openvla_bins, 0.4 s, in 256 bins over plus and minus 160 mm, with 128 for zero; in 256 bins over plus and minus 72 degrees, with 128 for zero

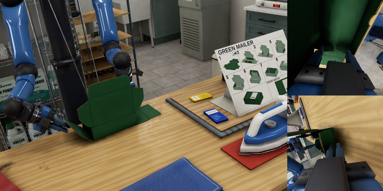R -322 134 1245, 79 40 46, -48 88 5, 12. L -68 46 1374, 11 89 44, -52 -33 79, 74. Base. Camera 1624, -11 -89 -44

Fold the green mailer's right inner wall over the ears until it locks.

165 104 141 117 129 139 134 128 128 128 128 128 127 200 128 128 128
